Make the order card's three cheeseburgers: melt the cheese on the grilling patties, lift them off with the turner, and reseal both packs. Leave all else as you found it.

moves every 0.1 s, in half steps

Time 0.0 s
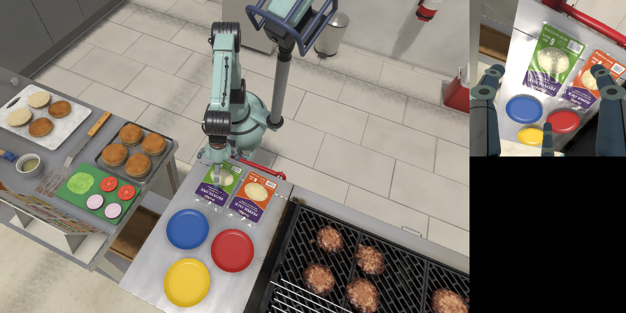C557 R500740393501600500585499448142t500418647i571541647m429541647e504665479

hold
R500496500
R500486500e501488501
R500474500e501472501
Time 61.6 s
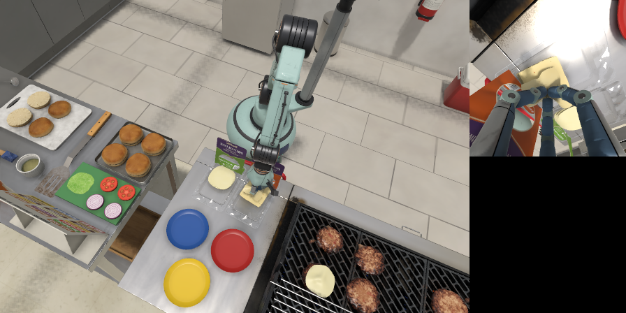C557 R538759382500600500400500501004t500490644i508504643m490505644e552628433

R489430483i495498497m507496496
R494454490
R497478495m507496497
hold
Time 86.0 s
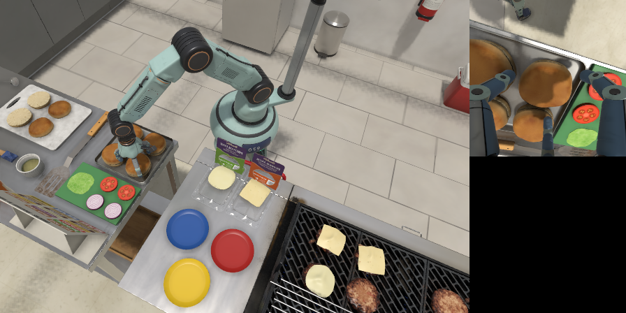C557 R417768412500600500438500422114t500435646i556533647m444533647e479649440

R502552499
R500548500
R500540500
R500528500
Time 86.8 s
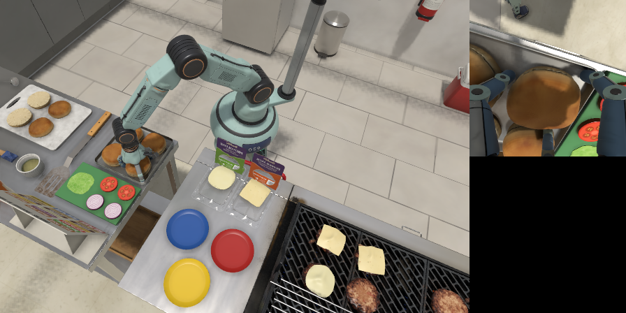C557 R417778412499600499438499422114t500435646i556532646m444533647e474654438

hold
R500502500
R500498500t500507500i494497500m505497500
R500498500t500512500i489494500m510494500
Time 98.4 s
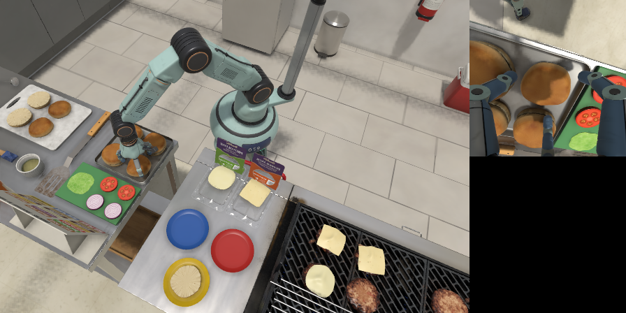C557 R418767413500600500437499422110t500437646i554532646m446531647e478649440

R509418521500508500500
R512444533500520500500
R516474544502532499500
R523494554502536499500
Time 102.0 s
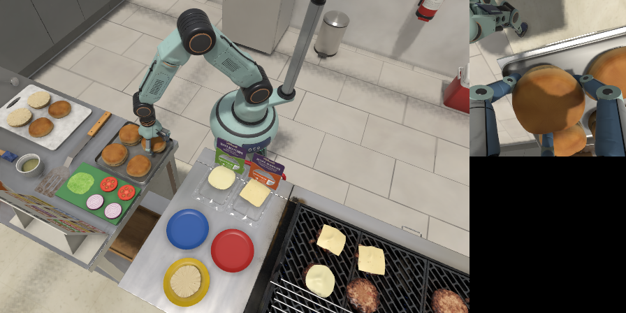C557 R430772440500600500407500464084t500445647i542524647m458524647e481642452

R522424472t500502500m504498500
R543438444t500503500
R556464424
R562484415
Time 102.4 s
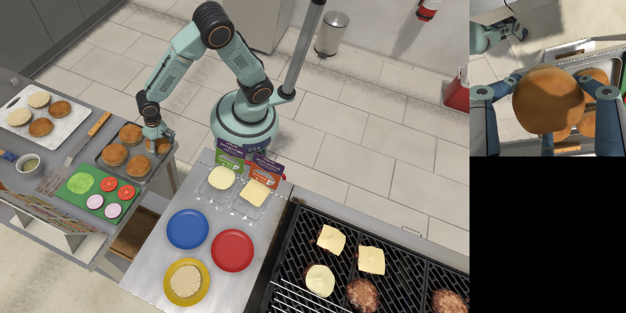C557 R439761427499600500407500464082t500447647i541523647m460523647e494635450

R563494410
R564496411
R566496410t500501500
R566496410
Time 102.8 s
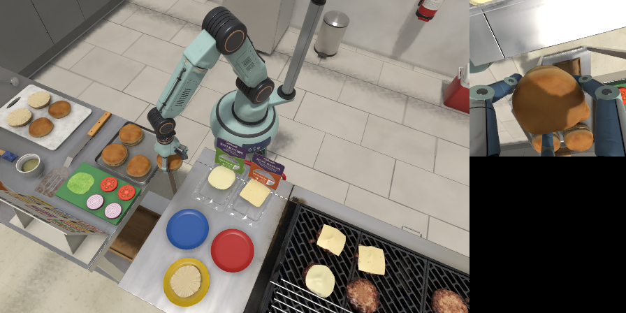C557 R454760408499600501407500464081t500447647i540523647m460523647e502633443

R564496411
R564496411
R565498408i498499500m502499500
R561496411
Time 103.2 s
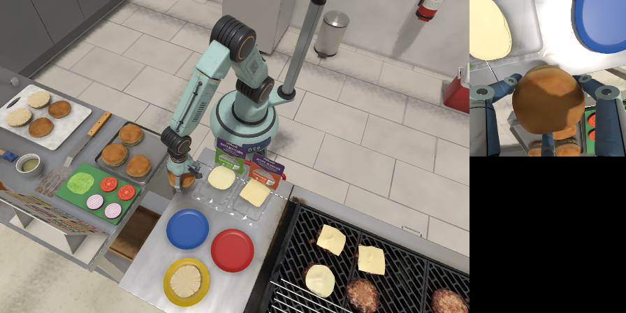C557 R468759389500600501407500464081t500447647i540523647m460523647e509634435

R564496411
R566496410497500499500
R565496408
R562496412
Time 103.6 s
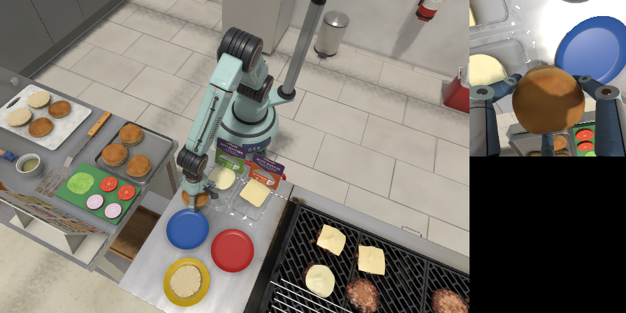C557 R482758369499600501407500464081t500447647i540523647m460523647e514637427

R562496412
R564496411
R566496410
R566496410
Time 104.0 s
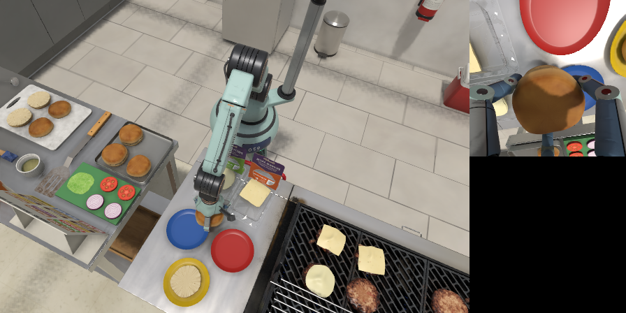C557 R497757350500600501407500464081t500447647i540523647m460523647e519643418

R565496408
R563498410
R562508412
R558524420
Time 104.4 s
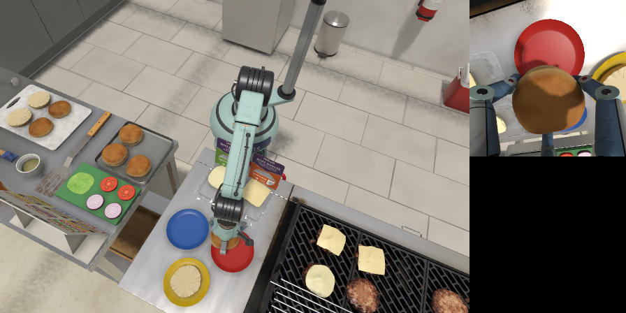C557 R510758331500600501407500464081t500447647i540523647m460523647e524652407

R537554447
R517576475
R505574492
R500554500
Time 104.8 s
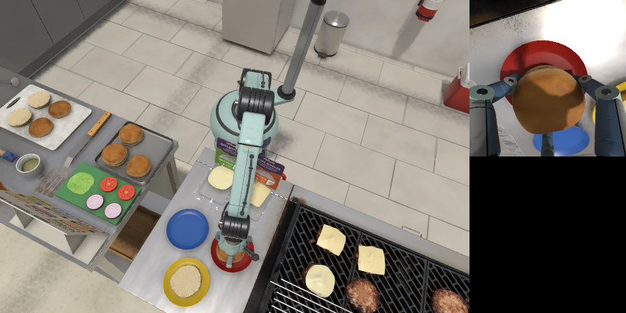C557 R514773326500600501407500464081t500447647i540523647m460523647e526662399

R499528503t500498500i502501500m498501500
R498508501t500495500i508505500m492505500
Rt500493500i512507500m488507500
Rt500494500i511507499m489507499
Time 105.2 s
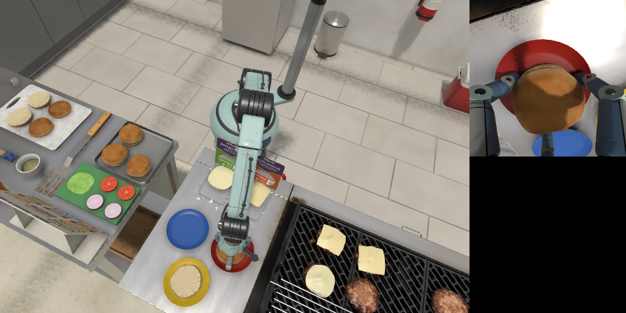C557 R514775326500600500407500464098t500442647i549528647m452528647e526664398

Rm493504499
hold
Ri503501500
Ri502501500m498501500
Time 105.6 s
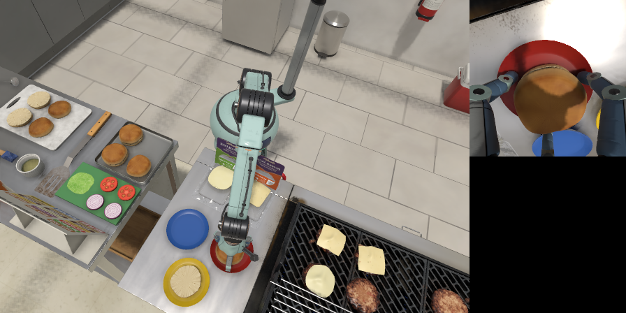C557 R514775326500600500407500464105t500439647i552530646m448530647e526663398

Ri502501500
Rm498502500
Ri503501500
Rm497502500
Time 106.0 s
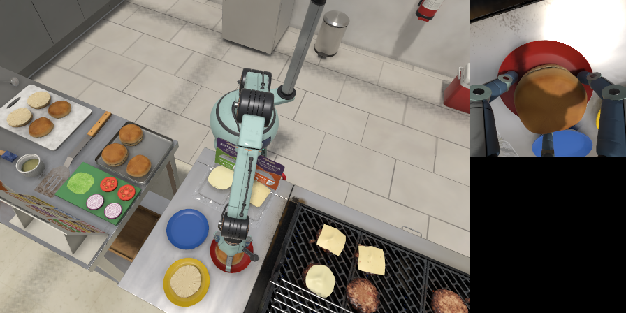C557 R514775326500600500407500464105t500439647i552530646m448531647e526663398

hold
hold
R504486502
R507472503t500505500i497498500m503497500
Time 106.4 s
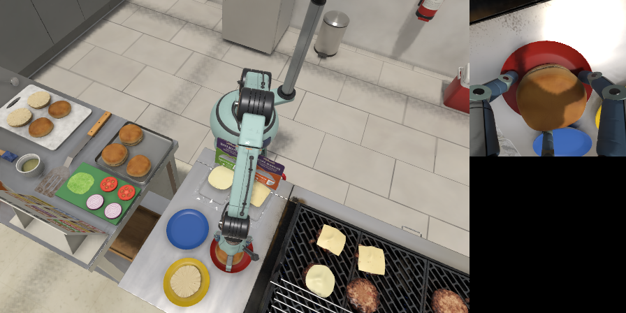C557 R515773326500600500407500464108t500439647i554531646m446532647e526663398

R506478501i490495500m510494500
R503494501t500505500
Ri495498500m504498500
Ri496498500m504498500
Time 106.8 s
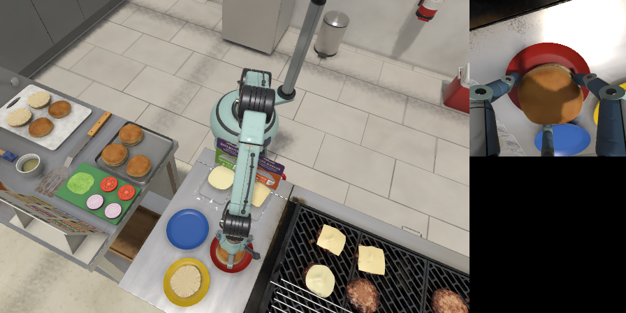C557 R515771326500600500407500464093t500444647i547527646m453527647e526661399

hold
Rt500502500
Rt500504500
Rt500504500
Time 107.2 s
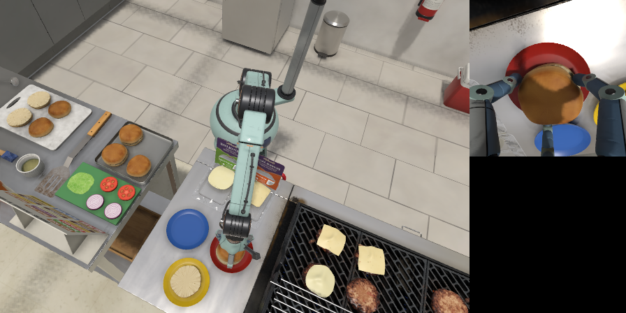C557 R515771326500600500407500464089t500446647i545526646m455526647e526661399

Rt500501500i497499500
Rt500501500i496498500m504498500
Rt500501500
Ri496498500m504498500
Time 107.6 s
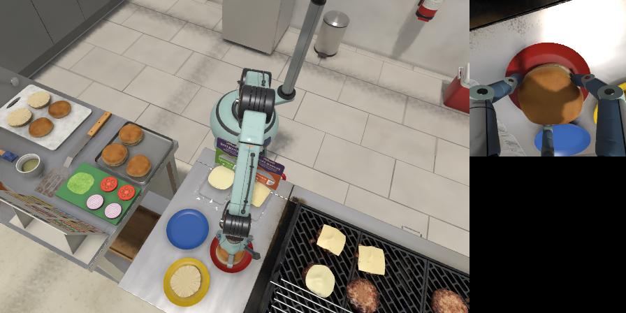C557 R515771326500600500407500464087t500447647i544525647m456525647e526661399

Rt500502500i496498500m504498500
hold
R500494500t500502500
R500462500t500502500i496498500m503498500
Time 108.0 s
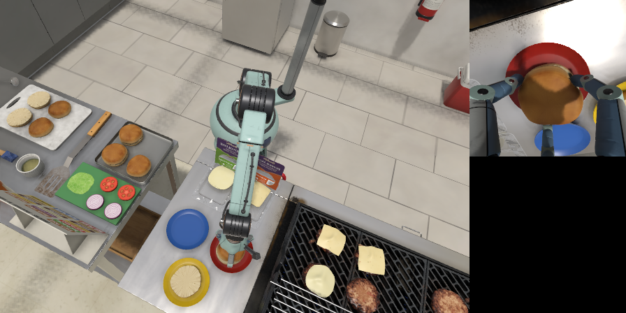C557 R515770326500600500407500464084t500448647i542524647m457524647e526661399

R498430504t500502500
R484420522
R469430544i498499500
R454458565
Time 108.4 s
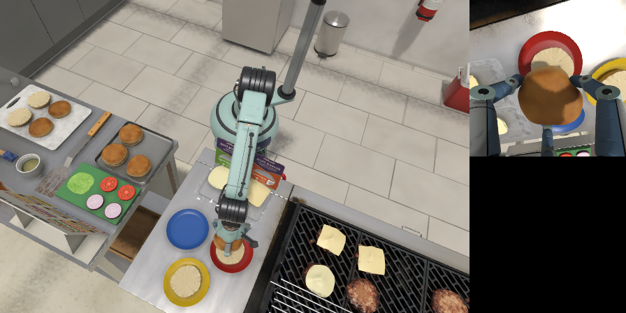C557 R511754333500600499407500463082t500449647i541523647m458524647e526652407

R441486578
R437502583i499500500
R438504585m502500500
R436504586
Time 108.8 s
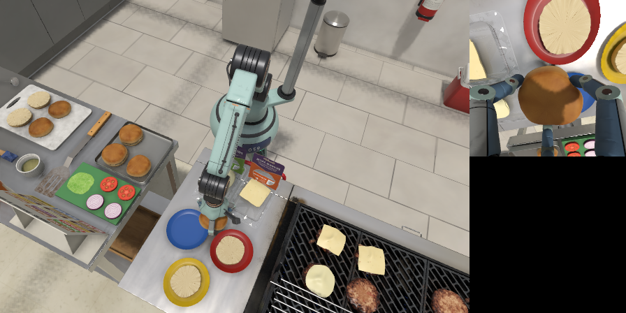C557 R497754351500600499407500464082t500449647i541524647m458524647e521642418

R436502586
R438502585
R436504586
R436504586
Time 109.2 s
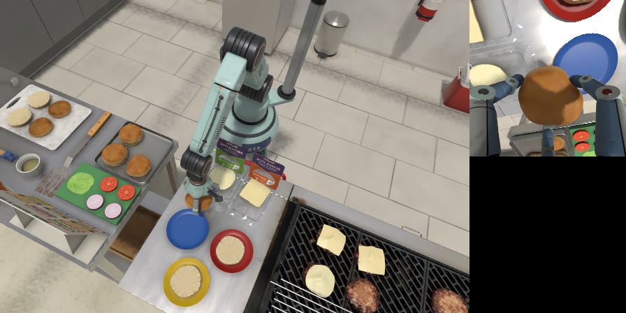C557 R483755369500600499407500464082t500449647i541524647m458524647e516637427

R436502586
R436502586
R436504586
R438504585
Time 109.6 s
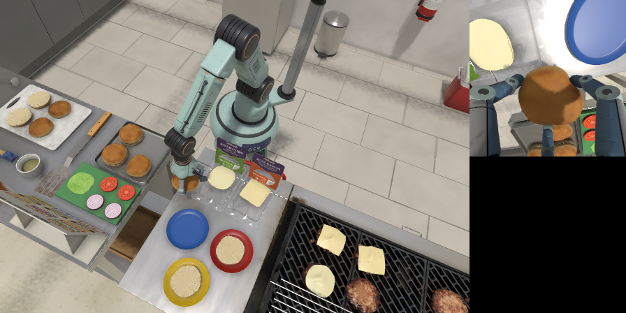C557 R469755388500600499407500464082t500449647i541524647m458524647e512633436

R438502585
R437502583
R436502586
R436502586
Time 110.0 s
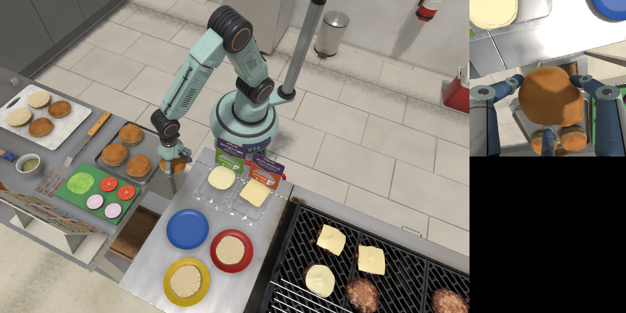C557 R455756406500600499407500464082t500449647i541524647m458524647e506632443

R436504586
R437504583503500501500
R439504582
R438504585
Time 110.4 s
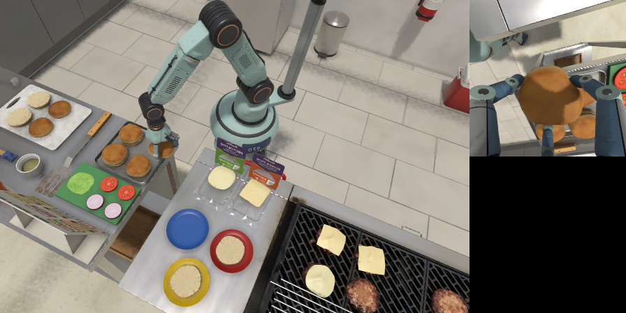C557 R441757425500600500407500464082t500449647i541524647m458524647e499633449

R438506585
R445526573
R454550561
R472568534
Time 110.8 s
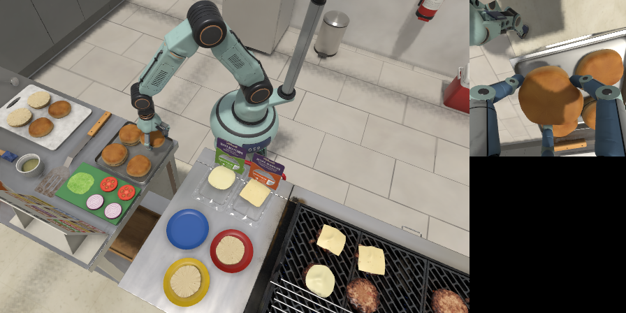C557 R430764440500600500407500464082t500449647i541524647m458524647e489636454

R489574509
R501564497
R502548499m501499500
R500526500t500498500i502501500m498501500
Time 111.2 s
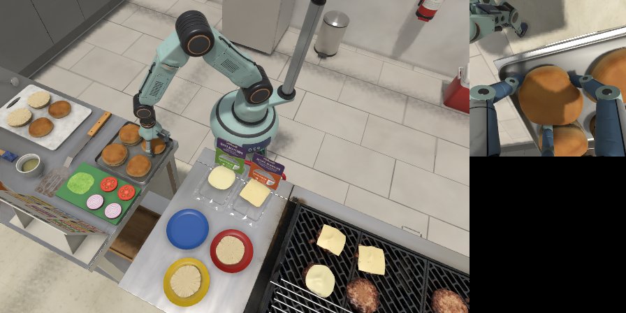C557 R430777440500600500407500464082t500449647i541524647m458524647e480643451

Rt500493500i508504500m493504500
Rt500490500i511506500m490506500
R502498499i510506500m491506500
Rm493504499
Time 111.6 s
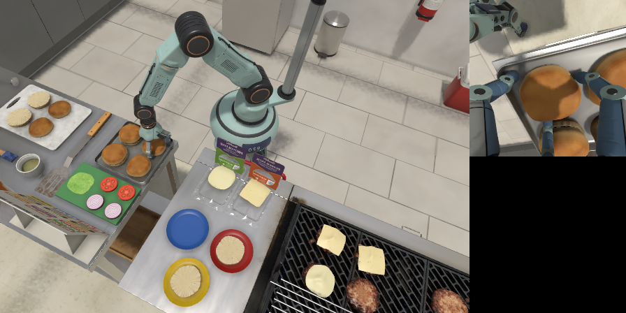C557 R430777440500600500407500464103t500440647i552530647m449530647e479643451

Rm497502499
hold
Ri500500499
hold
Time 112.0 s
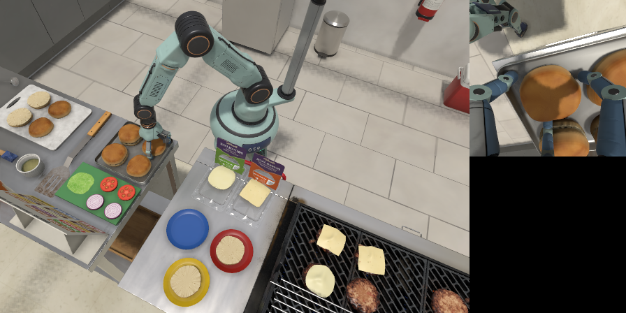C557 R430777440500600500407500464106t500439647i553530647m447531646e480643451

hold
R500464500
R498430501t500496500i503502500m497502500
R493414500500502500500
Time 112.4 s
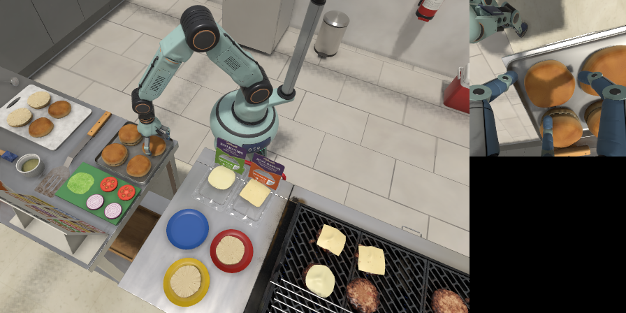C557 R429767440499600500407500464109t500437647i554531646m446531646e484639453

R484420494499508498500
R473444491499520498500
R467474490500530500500
R461492487502534499500
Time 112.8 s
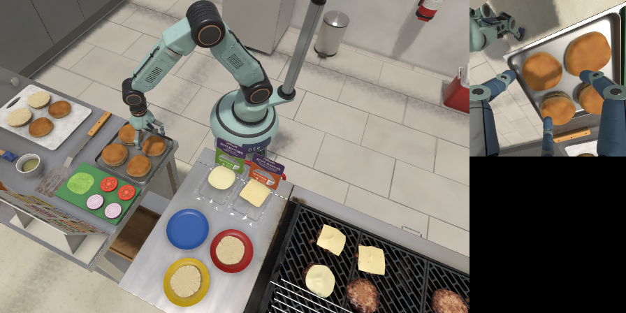C557 R424757438500600500402500480113t500435647i556532646m444532646e488637454

R455498486500536500500
R455500486500538500500
R455500486500536500500
R454500484501536502500
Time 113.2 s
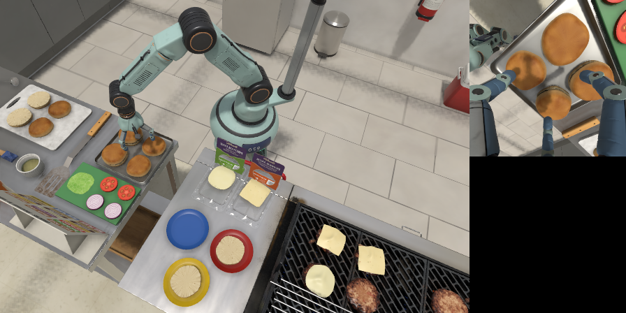C557 R414757435501600500400501507113t500435647i556532646m444532646e482641453

R454500484501536502500
R455500486498536501500
R455500486498536501500
R455500486498534501500
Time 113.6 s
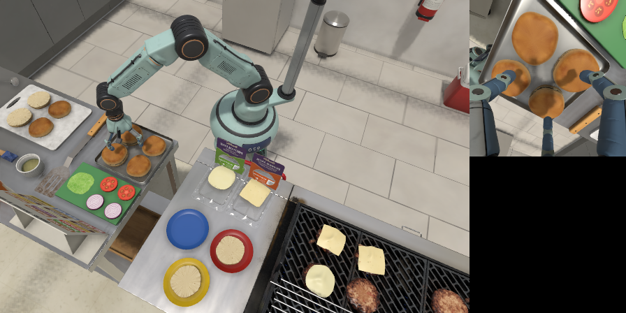C557 R404757431500600500406500534113t500435647i556532646m444532646e476647451

R455500486500534500500
R455500486500536500500
R457500485499534503500
R465500489499528503500
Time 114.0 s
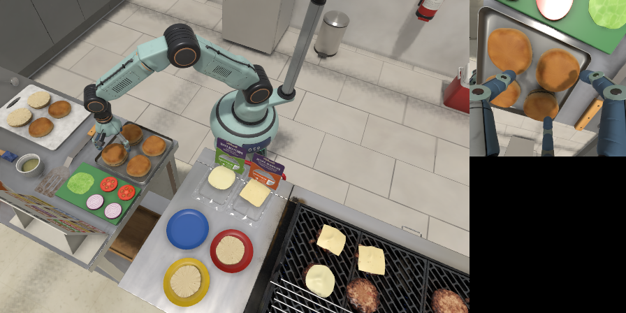C557 R394757428500600500418500557113t500435647i556532646m444532646e469653450

R476500492500520500500
R485500495500510500500
hold
hold
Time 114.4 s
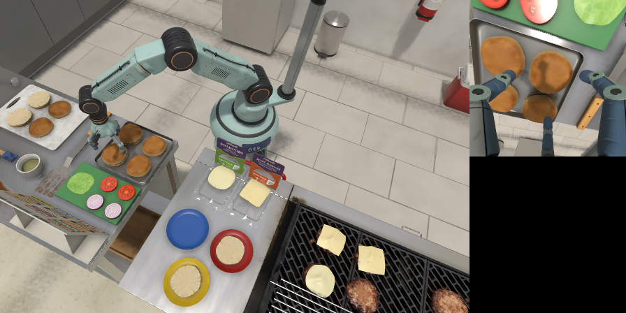C557 R392757427500600500422500562113t500435647i556532646m444532646e467656449

hold
R493524493
R483548485500502500500
R482558483
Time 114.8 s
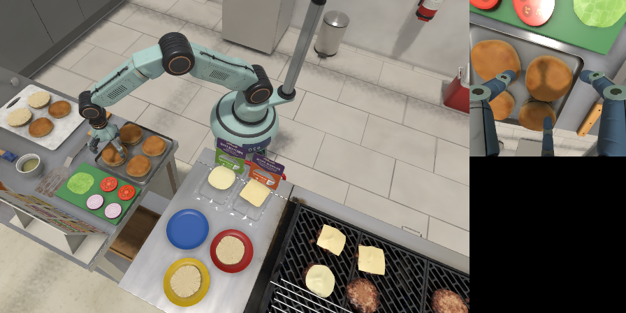C557 R390764425500600500422500563113t500435647i556532646m444532646e464659448

R488554489
R494546494
R498542497
R499538498
